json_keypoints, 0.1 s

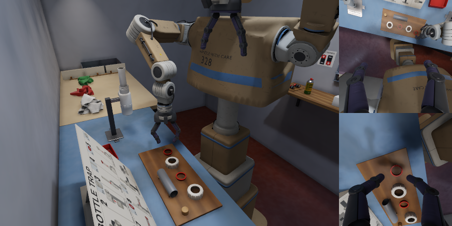R 326 -74 68, 0 1 -100, -82 58 0, 51, tips 0 -34 146, 0 33 147. L 254 127 471, 0 0 -100, 0 -100 0, 126, tips 0 75 146, 0 -74 147. Base. Camera 788 530 592, -56 -69 -46, -77 64 -3
{"right": {"points": [326.2, -75.2, 188.0, 354.9, -94.8, 67.9, 297.3, -54.1, 68.2], "thumb": [0.0, -33.8, 145.9], "index": [0.0, 33.4, 146.7]}, "left": {"points": [254.3, 127.5, 591.2, 254.0, 54.4, 471.2, 254.0, 200.5, 471.1], "thumb": [0.0, 74.5, 146.0], "index": [0.0, -74.0, 146.6]}, "base": [0.0, 0.0, 0.000]}

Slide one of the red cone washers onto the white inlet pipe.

{"right": {"points": [326.2, -71.9, 175.8, 354.9, -91.5, 55.6, 297.4, -50.8, 55.9], "thumb": [0.0, -33.9, 145.9], "index": [0.0, 33.2, 146.7]}, "base": [0.0, 0.1, 0.000]}
